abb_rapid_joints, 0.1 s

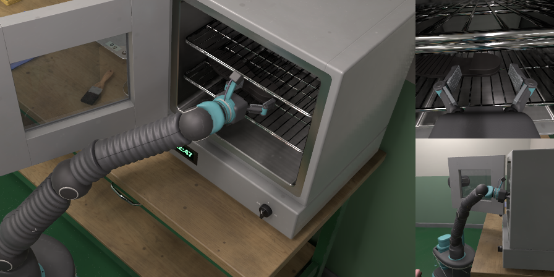R joints 11 27 32 57 63 -47, 765 42 1146, 77 61 -18, 62 -78 0, 94. Torso joints 146. Camera 405 -1101 2202, 14 68 -72, 99 -14 6
MoveAbsJ [10.8,27.4,31.7,56.8,62.8,-47.0], vmax, fine, tool0;
g_MoveTo 94.2;
Set_torso [146.2];

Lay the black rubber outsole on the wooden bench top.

MoveAbsJ [9.0,28.5,30.2,53.8,60.5,-44.6], vmax, fine, tool0;
